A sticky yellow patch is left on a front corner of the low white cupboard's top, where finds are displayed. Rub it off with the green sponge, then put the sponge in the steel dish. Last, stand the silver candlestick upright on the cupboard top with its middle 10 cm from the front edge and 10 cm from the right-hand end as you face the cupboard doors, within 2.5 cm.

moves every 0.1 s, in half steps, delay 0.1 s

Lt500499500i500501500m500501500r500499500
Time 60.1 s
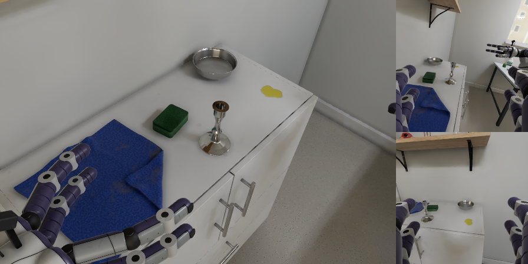C546 R635619426415507552552500585201t529383735i529616735m471616735r471384735e724709315 L477627340561507579578481441202t529617735i529383734m471383734r471617734e462713208

L502502510496500502500t500495500i500505500m500505500r500495500
L503506527493498505500t500494500i500506500m500506500r500494500
L506512552487496510500t500489500i500512500m500512500r500488500
L508518573480494515500t500498501i500505501m500505501r500495501
L509524590475494518500t500491503i500514504m500514504r500486504e411446561
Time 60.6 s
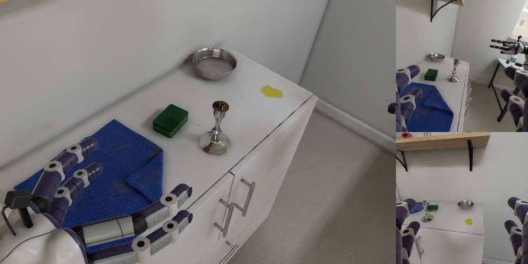C546 R635619425415507552552500585201t529383735i529616735m471616735r471384735e724709315 L478630348559515579580480443187t529607735i529394735m471394735r471606735e456710211

L509528599474492520500t500494499i500509499m500509499r500491499e409438577
L505528601472490521500t500493498i500507498m500507498r500493498e413432586
L503528597474490520500t500494498i500505497m500505497r500495497e425430592
L503526591476492519500t500492499i500510499m500510499r500490499e440430592
L502528589476492519500t500491500i500512500m500512500r500488500e439422586
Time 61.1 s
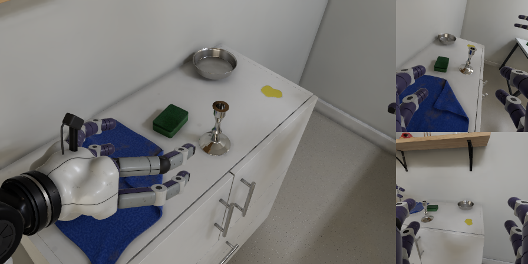C546 R634619425415507552552500585201t529383735i529616735m471616735r471384735e724709315 L480639373550544574586482453164t529596734i529407734m471407734r471593734e433694232

L500526585478492519500t500491500i500513500m500513500r500487500e459430590
L503526586478492519500t500492500i500511500m500511500r500489500e492448611
L506526589478492519500t500493500e509454620
L512524591476490519500t500492500i500506500m500506500r500494500e513446623
L516522591477490521500t500491500i500506500m500506500r500494500e519440623
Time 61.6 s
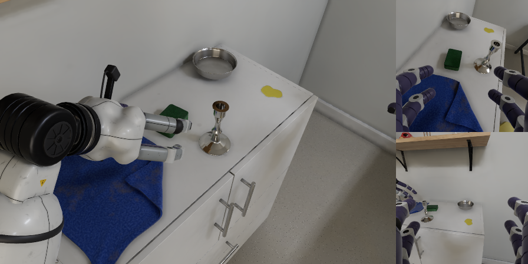C546 R635619426415507552552500585201t529383735i529616735m471616735r471384735e724709315 L480648397537567564591487461133t529583734i529424734m471424734r471576734e426677261

L522518595477492521500t500490500i500506500m500506500r500494500e531436624
L528516597477492521500t500490500i500506500m500506500r500494500e543432627
L532514597475490522500t500491500i500505500m500505500r500494500e543420623
L534516588477492521500t500496500i500505500m500505500e532410602
L530514572483492516500t500498500i500505500m500505500r500495500e531424580
